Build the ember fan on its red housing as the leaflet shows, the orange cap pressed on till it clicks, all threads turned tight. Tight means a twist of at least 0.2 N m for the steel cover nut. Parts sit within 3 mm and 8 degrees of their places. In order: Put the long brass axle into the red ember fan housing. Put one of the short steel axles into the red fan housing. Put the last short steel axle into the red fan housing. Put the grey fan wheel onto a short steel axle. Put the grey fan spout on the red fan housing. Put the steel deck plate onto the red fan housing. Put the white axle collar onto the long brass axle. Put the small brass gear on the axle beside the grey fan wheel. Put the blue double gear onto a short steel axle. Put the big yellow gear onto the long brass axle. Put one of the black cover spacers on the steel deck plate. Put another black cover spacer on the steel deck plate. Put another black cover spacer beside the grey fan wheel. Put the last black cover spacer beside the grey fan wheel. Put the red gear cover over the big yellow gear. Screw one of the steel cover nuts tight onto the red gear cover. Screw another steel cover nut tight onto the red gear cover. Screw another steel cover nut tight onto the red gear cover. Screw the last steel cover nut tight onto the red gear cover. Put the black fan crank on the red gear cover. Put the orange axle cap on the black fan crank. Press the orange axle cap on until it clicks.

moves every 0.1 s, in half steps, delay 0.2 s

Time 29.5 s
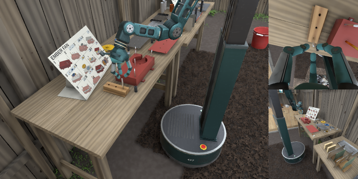C538 R468644466500600499569500573026t500478653i518511653m482510652e539602504

R498524501
R499540503503498501500
R501550502
R500544500500500500500
R500530500
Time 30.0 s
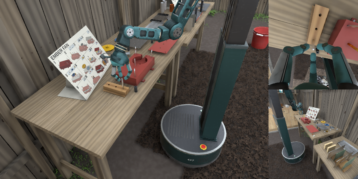C538 R468651466500600501568500573026t500478653i518511653m482510652e540602504

R500514500
hold
hold
Rt500503500i497498500m502499500
Rt500505500i495497500m504498500
Rt500505500
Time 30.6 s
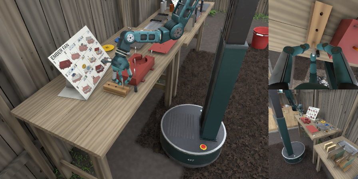C538 R468655466500600500568500573026t500479653i518511653m482510652e541602505

Rt500505500i495497500m504498500
Rt500505500i495497500m504498500
Rt500505500i495497500m504498500
Rt500505500i495497500m504498500
Rt500505500i495497500m504498500
